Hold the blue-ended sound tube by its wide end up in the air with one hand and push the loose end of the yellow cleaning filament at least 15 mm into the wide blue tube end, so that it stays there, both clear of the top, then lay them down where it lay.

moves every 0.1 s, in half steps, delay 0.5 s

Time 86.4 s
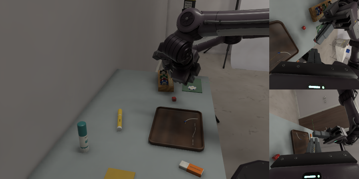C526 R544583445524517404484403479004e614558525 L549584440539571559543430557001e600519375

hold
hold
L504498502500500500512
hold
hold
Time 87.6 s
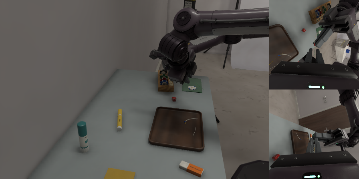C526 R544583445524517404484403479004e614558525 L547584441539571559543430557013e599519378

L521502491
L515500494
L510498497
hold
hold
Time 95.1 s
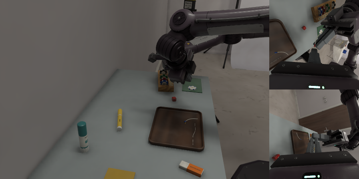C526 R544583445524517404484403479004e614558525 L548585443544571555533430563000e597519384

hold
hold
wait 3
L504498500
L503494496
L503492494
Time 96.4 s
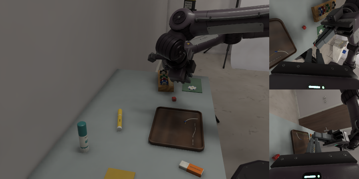C526 R544583445524517404484403479004e614558525 L548584442544570556533430563013e598518384

L510492487504476548500
L511494491504476552500e570538395
L514498496504476552500
L518502502504474552500
L518504500504474552500
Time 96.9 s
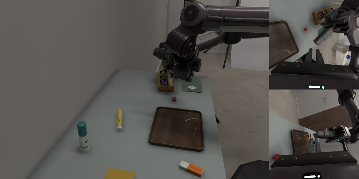C526 R544583445524517404484403479004e614558525 L549582438518577561542438566013e605523363

L516506500504476550500
L512508503504476550500
R504498502 L509510507504476552500
L505510509504474552500
L497508510504474552500
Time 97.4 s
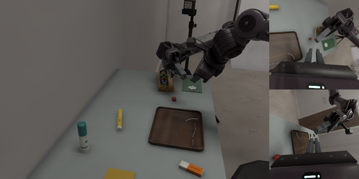C526 R544583445524517404484403479004e614559525 L552582437470572562551457575013e625535338

L495508509503480540500
L495508507501488524500
L495504507501494512500
L498502504
L500500504
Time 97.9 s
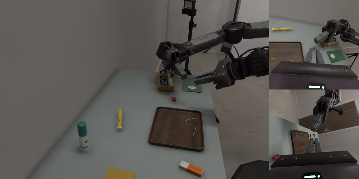C526 R544583445524517404484403479004e614559524 L554584439427544552548478585013e634544332

hold
hold
hold
L500506502490500503500
L496512502483500508500e475490513
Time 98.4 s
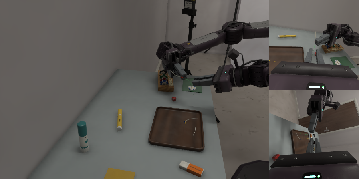C526 R544583445524517404484403479004e614559524 L552586440419535548544482588013e632546333

L493512505483500508500
L491508507487500508500
L493506507
L495502505
hold
hold
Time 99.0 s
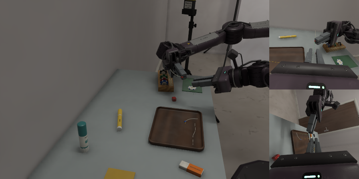C526 R544583445524517404484403479004e614559524 L551588440418535545545491589013e629544335

L502498502498500500500
hold
hold
L502498502500500500497
L502498502500500500496
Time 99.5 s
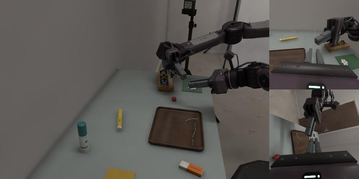C526 R544583445524517404484403479004e614559524 L549589441417535544545496589013e626544336

hold
hold
L502498502500500500497
hold
hold
hold
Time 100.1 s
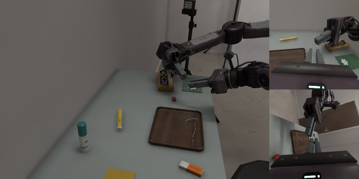C526 R544583445524517404484403479004e614559524 L549589441417536543545497589008e626544337

hold
L500498504
L501496506497500494500
L500496504494500487500
L500494502493502479500
L500496502490502471500
L500496500490502467500
L500494502492502467500
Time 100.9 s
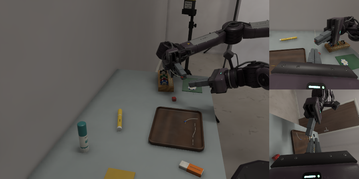C526 R544583445524517404484403479004e614559524 L549589442418536543545496589001e625543337

L502494502492502467500
L502494502494504466500e477464529
L502494502494504466500
L502494502494506466500
L502494502496506464500
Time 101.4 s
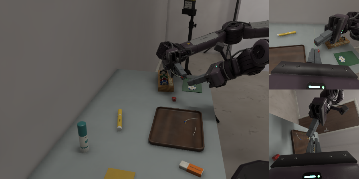C526 R544583445524517404484403479004e614559524 L548588442430558542545491589001e619535342

L504494502498506464500
L504494502498508466500
L504496502498510466500
L504494502500510466500
L504494502500510466500
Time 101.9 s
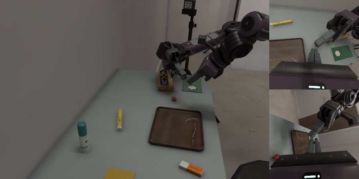C526 R544583445524517404484403479004e614559525 L548587442454579540545481588001e614528349

L502494500500512466500
L502494500500514466500
L502496502502514466500e468478570
L504496502502514466500e472468584
L504494500502516468500e475466596
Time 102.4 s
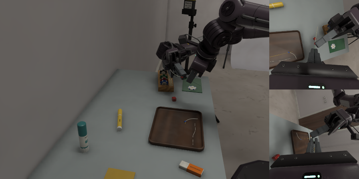C526 R544583445524517404484403479004e614559525 L549586442487590542543467584001e608524358

L502494502504516469500
L500494502505512475500e482480605
L500494502504510481500
L504494500501506490500
L506498501500502496500
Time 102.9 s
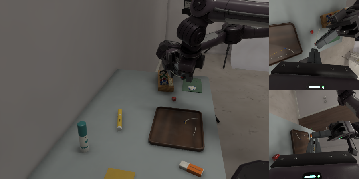C526 R544583445524517404484403479004e614558525 L549585442523588542540452578001e600517378

hold
hold
hold
hold
hold
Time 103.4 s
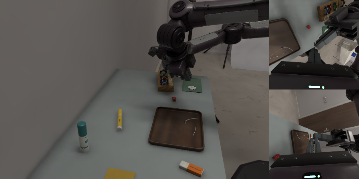C526 R544583445524516404484403479004e614558525 L548584442542581542538443573001e598514395

hold
hold
L506500499
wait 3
L504498502500500500512
hold
hold
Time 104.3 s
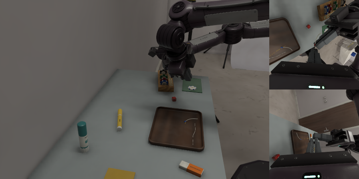C526 R544583445524517404484403479004e614558525 L548584442542581542538443573001e598514394

hold
hold
hold
L508504501503496506500e500508468
L516510500506490515500e509520404
L520508496507484523500e517536375
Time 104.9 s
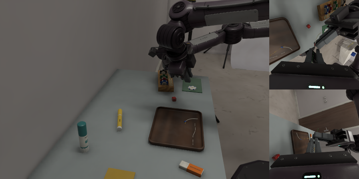C526 R544583445524517404484403479004e614558525 L548584442542580542538443573013e598514394

L519504494509482525500
L514502496509484521500
L508502501504490516500
L507500505501494508500
hold
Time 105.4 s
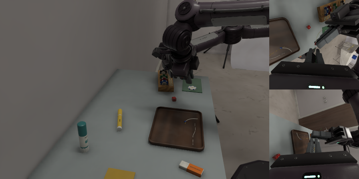C526 R544583445524517404484403479004e614558525 L550586441531583547539444573013e601518376

hold
hold
hold
hold
L502498500
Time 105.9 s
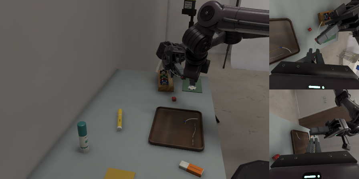C526 R544583445524517404484403479004e614558525 L552587441517584552538446575013e606523361

hold
hold
L502498502
hold
hold
hold
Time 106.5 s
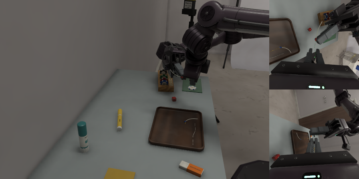C526 R544583445524517404484403479004e614558525 L552587441517584552538446575013e606523361

L500488498496498500500
L497480494492496501500
L497474492490494501500
L497474492490494501500
L497480492490496501500
L500488496494496501500
L502494500
L502496500
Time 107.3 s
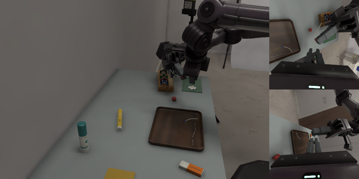C526 R544583445524517404484403479004e614558525 L551584440515586549537449577013e606520363

hold
hold
hold
hold
hold
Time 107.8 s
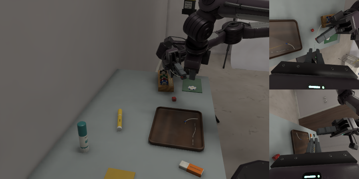C526 R544583445524517404484403479004e614558525 L550580438513588545534453581013e606518364

L502500504
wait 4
L504498502498500500497
hold
hold
hold
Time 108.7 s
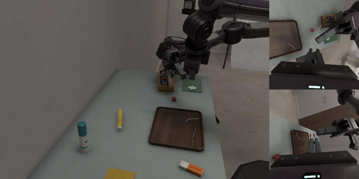C526 R544583445524517404484403479004e614558525 L550580438513588545534453581013e606518365

hold
hold
hold
L502498502500500500497
hold
L504498500500500500497
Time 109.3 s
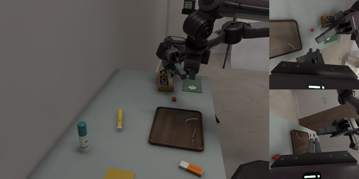C526 R544583445524517404484403479004e614558525 L550580438513589545534454582013e606518365

hold
hold
hold
L500498504500500502500
L497500506502498504500
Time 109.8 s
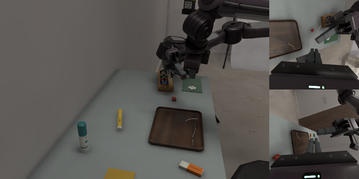C526 R544583445524517404484403479004e614558525 L550580438513588545534454582000e606518365

L493500507503498506500
L493500507503498508500
L493500509505496509500
L493500509505496511500
L495498507508496513500
L497498506508494517500
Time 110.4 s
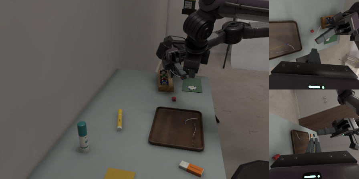C526 R544583445524517404484403479004e614558525 L549580439511588546535453581000e606518364

L499500506510492519500
L498502504511492523500
L500502504513490525500
L502502504513490527500
L502502504513490527500
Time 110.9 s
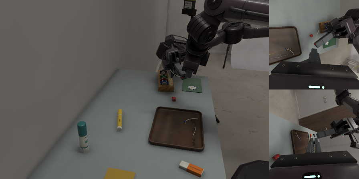C526 R544583445524517404484403479004e614558525 L547581441498586551537453580000e609522358

L502502504515490526500
L502504504515490528500
L504504502514490529500
L504502502511492521500
hold
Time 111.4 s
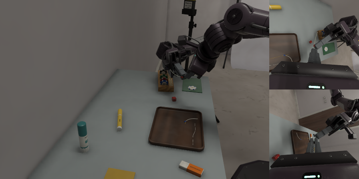C526 R544583445524517404484403479004e614558525 L546582442474576560541453578000e617531345

hold
hold
hold
hold
hold
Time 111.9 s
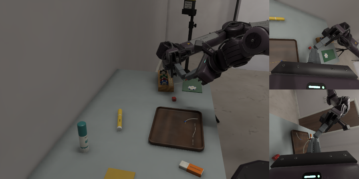C526 R544583445524517404484403479001e614559525 L546583442455562565545453576000e625538338

hold
hold
hold
hold
hold
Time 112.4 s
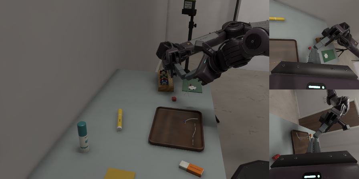C526 R544583445524517404484403479001e614559525 L546583442456562565545453576000e625538338

hold
hold
hold
hold
hold
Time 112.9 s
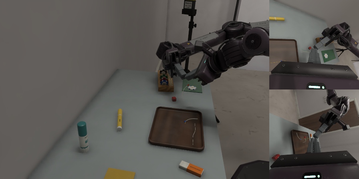C526 R544583445524517404484403479001e614559525 L546583442456562565545453576000e625538338

hold
hold
hold
hold
hold
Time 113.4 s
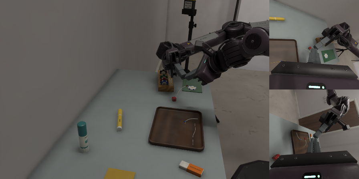C526 R544583445524517404484403479001e614559525 L546583442456562565545453576000e625538338

hold
hold
hold
hold
hold
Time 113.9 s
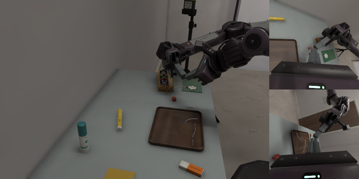C526 R544583445524517404484403479001e614559525 L546583442456562565545453576000e625538338

hold
hold
hold
hold
hold
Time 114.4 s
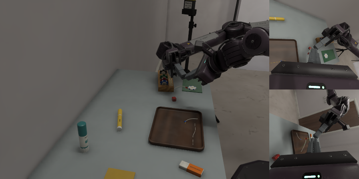C526 R544583445524517404484403479001e614559525 L546583442456562565545453576000e625538338

hold
hold
hold
hold
hold
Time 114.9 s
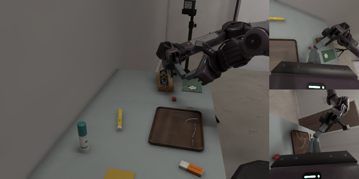C526 R544583445524517404484403479001e614559525 L546583442456562565545453576000e625538338

hold
hold
hold
R504498503500500500519
R509498509
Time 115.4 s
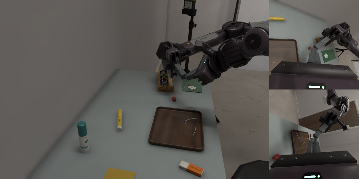C526 R544583445524517404484403479001e614559525 L546583442456562565545453576000e625538338

R512498515
R512496517500504498500
R514496516501508492500
R514494518506520479500 L498498500
R514494516508532467500 L494498497
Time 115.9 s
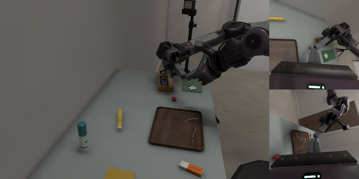C526 R545583445524517404484403479001e614558526 L546583442456562565545453576000e625538338

R514494516510538463500 L487498493
R514496516509540461500 L479498490498502502500
R516496512509540461500 L477498491495512507500
R517498508509538461500 L477498491491522511500
R518498502509538461500 L476498489490524513500
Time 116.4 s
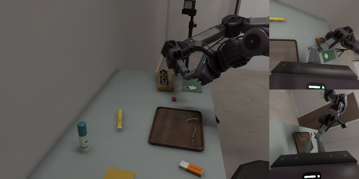C526 R547583450512517402466408480020e618549540 L545583442456562565545453576000e624538338

R520498496509540461500 L478500486490524513500
R519498492511540460500 L480500486490526513500
R517498488511538460500 L480502484490526515500
R512500486510538463500 L482502482490524515500
R512500486510540463500 L484504482490524513500
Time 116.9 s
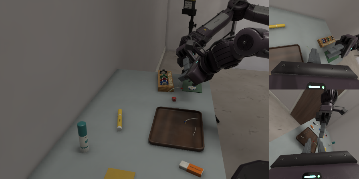C526 R551582452483527405429430493020e627532553 L538583438460563567558461572000e622537340

R512498486509540461500 L486504482490526513500
R512500486509538461500 L488506481490526513500
R512502484509538461500 L489508479490524513500
R512500486509538461500 L489508477488524514500
R511500489510536465500 L491508477488524514500
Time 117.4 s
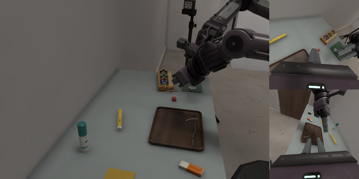C526 R555583448463546420410461519020e632522554 L533584434468565569578477558000e619535343

R511500491509530471500 L495508478490524513500
R509500493506522479500 L497508478490526513500e488484516
R506500497504514485500 L497510478490526513500e486480520
R504498500501508492500 L497510478490524513500
R502498502 L497510476489524511500
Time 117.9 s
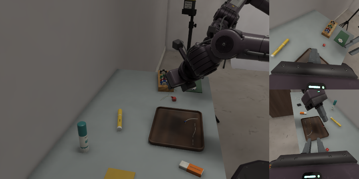C526 R557583444458568440414491550020e630513545 L529587427477569569592493538000e616533346

L499508476489524511500
L499510478488524514500
L497510476488526514500e482500518
L497508478490524513500e482502518
L500510480493518509500e488496516
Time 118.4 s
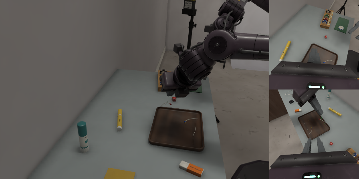C526 R558584443460575447420500560020e629511540 L527590420484573567599507515000e613529349

L500506484495510505500e491496511
L501504490498504502500e493498509
L501502494
L502500496
hold
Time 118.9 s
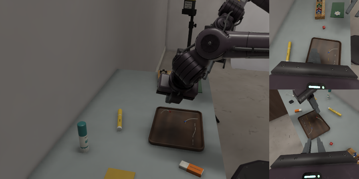C526 R558584443460575447420500560020e629511540 L526593414490578562598519492000e611527353

hold
hold
hold
hold
R500500502
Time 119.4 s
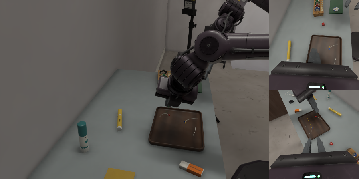C526 R558584443460575447420500560020e629511540 L526594412490578562597520490000e611527353

hold
hold
hold
hold
hold
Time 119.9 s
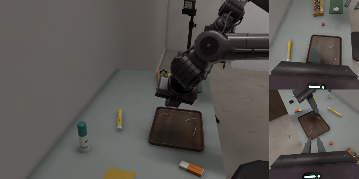C526 R558584443460574447420500560020e629511540 L526594412490578562597520490000e611527353

hold
hold
hold
hold
hold
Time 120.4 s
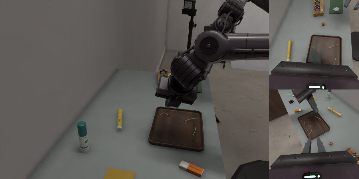C526 R558584443460575447420500560020e629511540 L526594412490578562597520490000e611527353

hold
hold
hold
hold
hold
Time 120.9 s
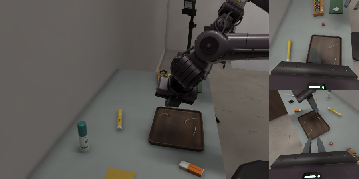C526 R558584443460575447420500560020e629511540 L526594412490578562597520490000e611527353

hold
hold
hold
hold
hold
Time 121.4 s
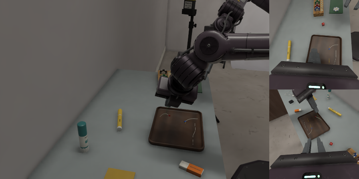C526 R558584443460575447420500560020e629511540 L526594412490578562597520490000e611527353

hold
hold
hold
hold
hold
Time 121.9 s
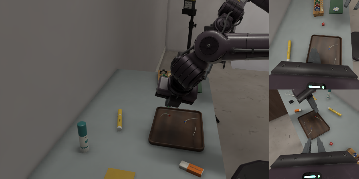C526 R558584443460575447420500560020e629511540 L526594412490578562597520490000e611527353

hold
hold
hold
hold
hold
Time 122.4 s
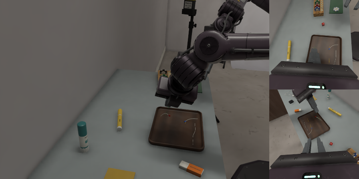C526 R558584443460575447420500560020e629511540 L526594412490578562597520490000e611527353

hold
hold
hold
hold
hold
